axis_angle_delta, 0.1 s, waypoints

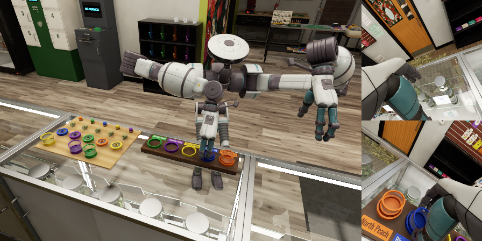R 748 -164 68, -1 0 -100, 94 -33 0, 49, tips 21 19 153, 30 90 155, 6 88 155. L 832 172 264, 0 0 -100, -100 0 0, 119, tips 21 14 152, 30 -130 154, 6 -130 154. Base. Camera 1462 -301 678, -84 2 -54, 1 100 2

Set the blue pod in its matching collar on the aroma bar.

right position: 0.0 0.0 0.6; rotation: 0.80 0.52 0.30 0.6; gripper: 5.3; thumb: 0.0 -0.2 0.0; index: 0.0 0.3 0.0; middle: 0.0 0.3 0.0
left position: 0.1 0.0 0.0
base: 0.0 0.0 0.0
